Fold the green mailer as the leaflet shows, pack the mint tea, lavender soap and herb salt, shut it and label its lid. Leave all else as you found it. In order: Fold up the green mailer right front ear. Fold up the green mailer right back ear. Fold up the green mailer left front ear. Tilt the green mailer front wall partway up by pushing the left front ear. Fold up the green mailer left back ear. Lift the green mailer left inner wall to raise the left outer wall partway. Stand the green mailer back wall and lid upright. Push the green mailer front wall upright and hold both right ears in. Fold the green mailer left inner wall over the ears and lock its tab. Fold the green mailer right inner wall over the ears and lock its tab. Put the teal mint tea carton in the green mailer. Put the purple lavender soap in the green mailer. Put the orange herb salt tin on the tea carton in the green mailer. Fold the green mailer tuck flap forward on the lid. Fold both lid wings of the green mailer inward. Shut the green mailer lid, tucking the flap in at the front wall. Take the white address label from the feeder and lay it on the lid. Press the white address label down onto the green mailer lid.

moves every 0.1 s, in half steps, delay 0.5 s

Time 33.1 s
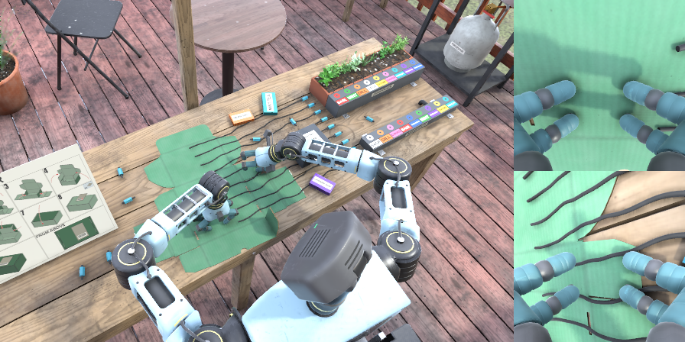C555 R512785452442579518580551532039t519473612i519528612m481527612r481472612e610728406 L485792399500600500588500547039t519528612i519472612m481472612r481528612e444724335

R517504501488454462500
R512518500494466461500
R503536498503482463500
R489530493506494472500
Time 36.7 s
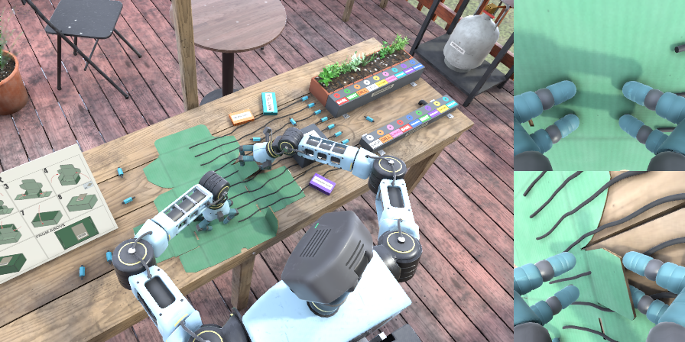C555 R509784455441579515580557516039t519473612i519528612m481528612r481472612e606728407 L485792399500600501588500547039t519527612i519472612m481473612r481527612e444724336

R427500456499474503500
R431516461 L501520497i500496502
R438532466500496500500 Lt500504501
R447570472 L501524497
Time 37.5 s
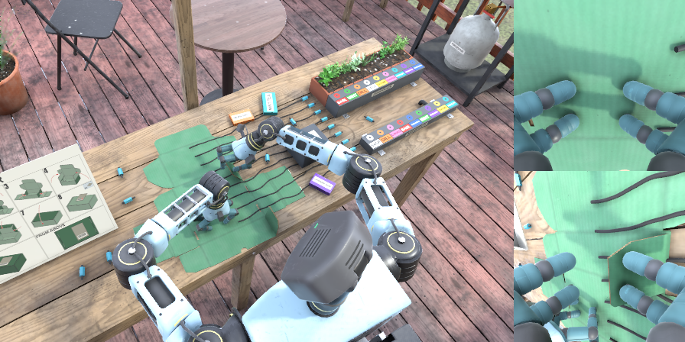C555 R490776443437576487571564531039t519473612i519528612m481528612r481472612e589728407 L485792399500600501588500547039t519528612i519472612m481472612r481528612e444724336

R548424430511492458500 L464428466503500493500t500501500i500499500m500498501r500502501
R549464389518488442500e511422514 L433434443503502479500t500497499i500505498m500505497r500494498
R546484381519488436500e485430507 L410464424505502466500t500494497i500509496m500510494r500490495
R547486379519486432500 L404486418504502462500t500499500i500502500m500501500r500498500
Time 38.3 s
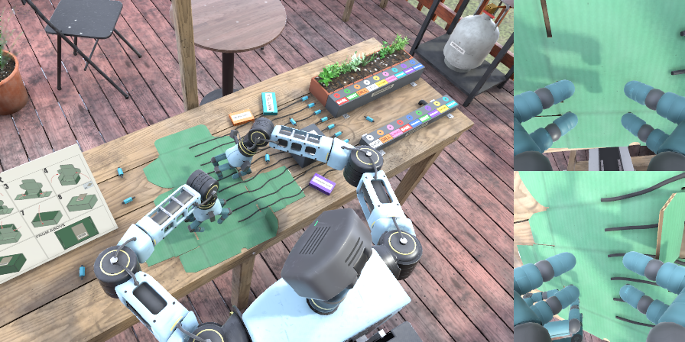C555 R492771429455589490582545536039t519473612i519528612m481528612r481472612e588721408 L479782392507600502588493547039t519528613i519472613m481472614r481528614e437720328

R509622485501498490500 L483526421504464507500t500501500
R506608501 L533542437499448529500
R506576501 L556542458497448537500
R504540500 L546528479498464527500
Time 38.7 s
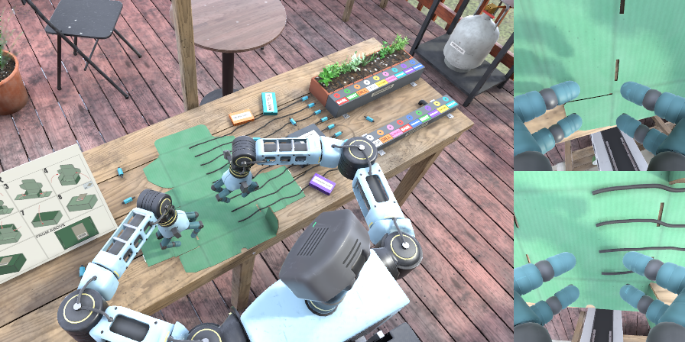C555 R499772410492600499589508546039t519473612i519528612m481528612r481472612e581711408 L462780378531595505585470544035t519526612i519475612m481475612r481525612e425722305

L525514491500482514500
hold
hold
R502516499500500500500t500499501r500499501
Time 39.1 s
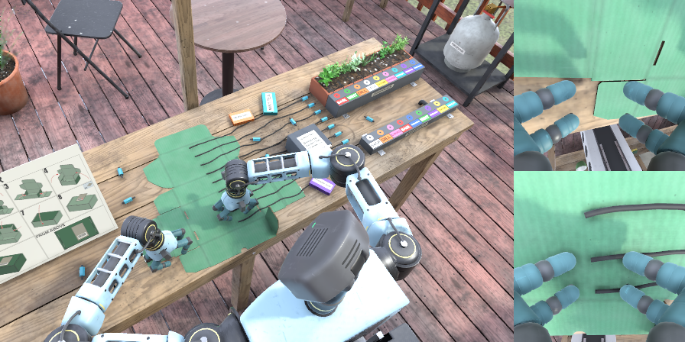C555 R501791407500600500588500547039t519473612i519528612m481528612r481472612e576718406 L459784366526596513575472560039t519528612i519472612m481472612r481527612e422721287

Ri500501501m500501501
hold
hold
L499500503
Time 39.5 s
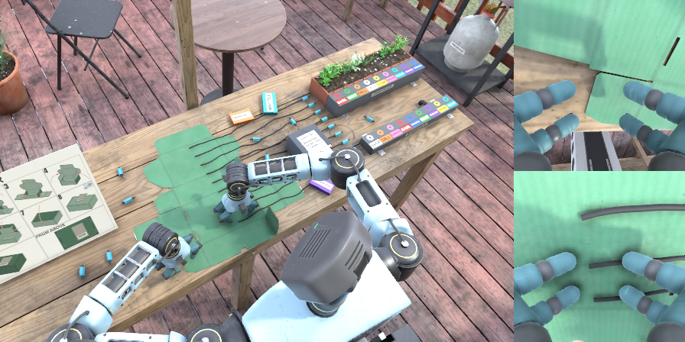C555 R501792407500600500588500547038t519473611i519527611m481527611r481473611e576720406 L463787364515598515570479568039t519528612i519472612m481472612r481528612e422722288

Rm500502502r500498502
Ri500502502
Rt500498502
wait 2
L503522501496500505500
Rm500502502r500497502 L507540503492500510500
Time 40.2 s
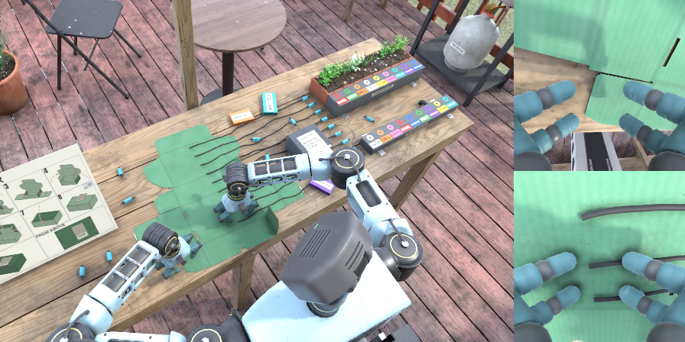C555 R501792407500600500588500547038t519473611i519527611m481527611r481473611e576720406 L463787364515598515570479568039t519528612i519472612m481472612r481528612e422722288

Rt500497502i500502502 L519536512490500511500e506508551
L528514515e505504546
L524496511508500490500
Rm500503503r500496503 L509488504519500469500
L503482501518500449500
L503478501507502439500
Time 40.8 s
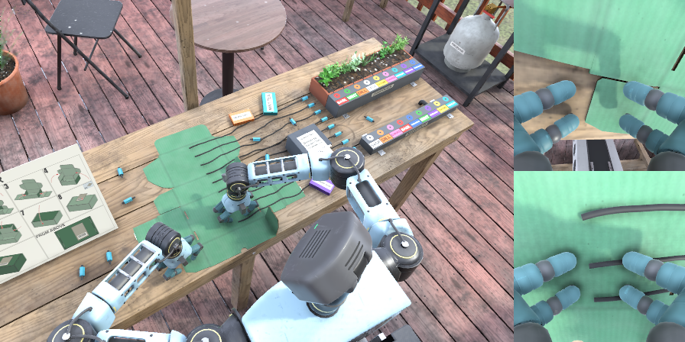C555 R501792407500600500588500547038t519473612i519527612m481527612r481473612e576720406 L463791365512599512570483569039t519528612i519472612m481472612r481528612e423724290

Rt500496502i500502502 L505480504497508443500
L506484506495512454500
Ri500502502 L510490505495520470500
Rr500495503 L514496503499526479500m500502498
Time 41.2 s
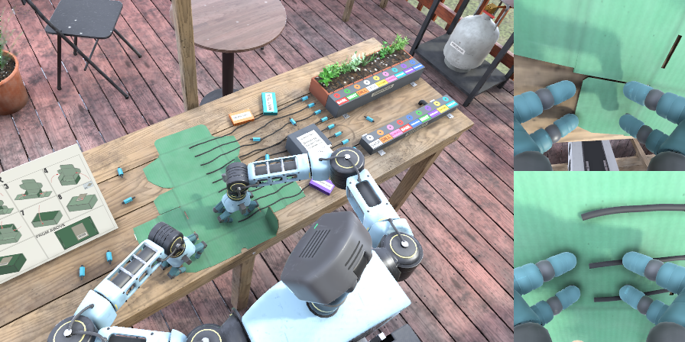C555 R501792407500600500588500547038t519473612i519528612m481527612r481473612e576720406 L466791366520597516569474568039t519528612i519472612m481472613r481528612e423724292

L515498502501532487500m500503498
L514498500505534490500
Rt500496502 L513498501506524494500m500503497
Rr500494503 Li500501499
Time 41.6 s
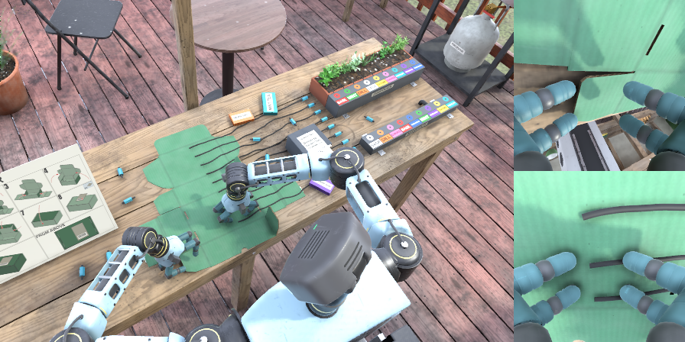C555 R501792407500600500588500547039t519473612i519528612m481528612r481473612e576720406 L467787366550585513561454565039t519528612i519472612m481471613r481528612e423724286

hold
L508500505500502500500
hold
Rr500493502 Li500502499m500501500
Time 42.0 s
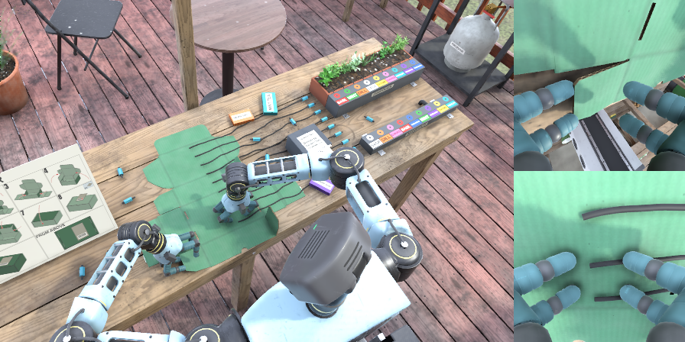C555 R501792407500600500588500547039t519473612i519528612m481528612r481473612e576720406 L469787365559581504568448552040t519528612i519471613m481472612r481528612e423726290

Rt500496501
L508500502500506500500
L510500496502524499500i500502498m500501500
L512498493502540496500m500500501
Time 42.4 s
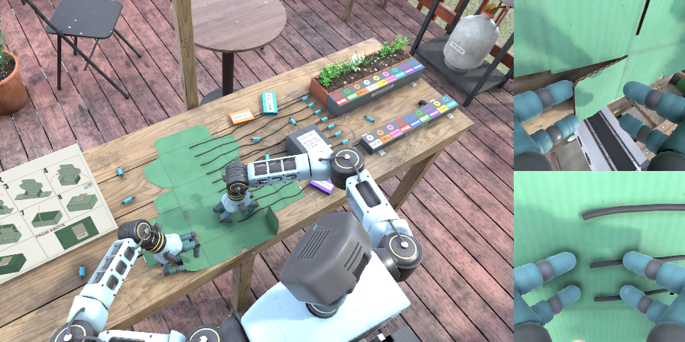C555 R501792407500600500588500547039t519473612i519528612m481528612r481473612e576720406 L469786365559580503569447550040t519528612i519472613m481473611r481528612e423727291

L512494493505552497500m500500501
L512494490507552496500m500499501
L516496488502542496500m500499501
L518494487505526497500
L516480492520508497500
